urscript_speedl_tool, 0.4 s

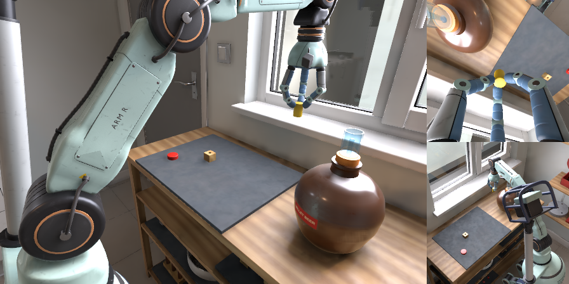R 229 176 637, 0 100 1, -65 0 76, 17, tips 0 -14 145, 19 11 146, -12 6 145. Base. Camera 497, 0 42 91, 100 0 0

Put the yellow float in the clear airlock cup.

speedl(in_tool([0.061, -0.213, -0.091, 0.00, 0.00, 0.00]), a=5)
rq_move(251)
set_thumb([0.000, 0.000, 0.000])
set_index([0.000, 0.000, 0.000])
set_middle([0.000, 0.000, 0.000])
set_base([0.000, 0.000, 0.000])
